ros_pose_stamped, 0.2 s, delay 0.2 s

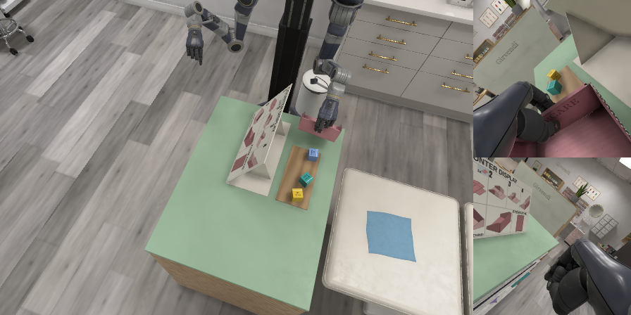R 364 -356 217, 39 16 -91, 84 35 42, 0, tips 21 44 81, 18 48 125, 6 43 74, -10 41 66, -23 39 60. L 483 253 121, 26 1 -97, -96 8 -25, 1, tips 14 -39 124, 23 -55 125, 6 -55 125, -10 -43 55, -22 -42 51. Base. Camera 1375 147 1209, -49 -15 -86, -32 95 2
right_pose: {position: {x: 0.3637, y: -0.3559, z: 0.2170}, orientation: {x: 0.543, y: 0.812, z: 0.181, w: 0.120}}
right_gripper: {position: 0.0000}
right_thumb: {thumb_x: 0.0213, thumb_y: 0.0438, thumb_z: 0.0806}
right_index: {index_x: 0.0177, index_y: 0.0476, index_z: 0.1245}
right_middle: {middle_x: 0.0059, middle_y: 0.0433, middle_z: 0.0745}
right_ring: {ring_x: -0.0100, ring_y: 0.0406, ring_z: 0.0659}
right_little: {little_x: -0.0225, little_y: 0.0385, little_z: 0.0601}
left_pose: {position: {x: 0.4833, y: 0.2533, z: 0.1207}, orientation: {x: -0.671, y: 0.730, z: -0.084, w: 0.098}}
left_gripper: {position: 0.0013}
left_thumb: {thumb_x: 0.0136, thumb_y: -0.0389, thumb_z: 0.1242}
left_index: {index_x: 0.0230, index_y: -0.0550, index_z: 0.1251}
left_middle: {middle_x: 0.0057, middle_y: -0.0554, middle_z: 0.1250}
left_ring: {ring_x: -0.0104, ring_y: -0.0432, ring_z: 0.0555}
left_little: {little_x: -0.0221, little_y: -0.0420, little_z: 0.0506}
base: {forward: 0.0000, left: 0.0000, turn_left: 0.000}

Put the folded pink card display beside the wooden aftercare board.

right_pose: {position: {x: 0.3642, y: -0.3561, z: 0.2168}, orientation: {x: 0.543, y: 0.811, z: 0.181, w: 0.119}}
right_thumb: {thumb_x: 0.0220, thumb_y: 0.0444, thumb_z: 0.0807}
right_index: {index_x: 0.0173, index_y: 0.0483, index_z: 0.1243}
right_middle: {middle_x: 0.0059, middle_y: 0.0433, middle_z: 0.0744}
right_ring: {ring_x: -0.0100, ring_y: 0.0406, ring_z: 0.0658}
right_little: {little_x: -0.0223, little_y: 0.0385, little_z: 0.0604}
left_pose: {position: {x: 0.4797, y: 0.2531, z: 0.0621}, orientation: {x: -0.670, y: 0.737, z: -0.044, w: 0.076}}
left_gripper: {position: 0.0005}
left_thumb: {thumb_x: 0.0143, thumb_y: -0.0576, thumb_z: 0.1167}
left_index: {index_x: 0.0214, index_y: -0.0459, index_z: 0.1215}
left_middle: {middle_x: 0.0052, middle_y: -0.0461, middle_z: 0.1205}
left_ring: {ring_x: -0.0102, ring_y: -0.0426, ring_z: 0.0558}
left_little: {little_x: -0.0217, little_y: -0.0420, little_z: 0.0505}
base: {forward: 0.0001, left: 0.0001, turn_left: 0.000}
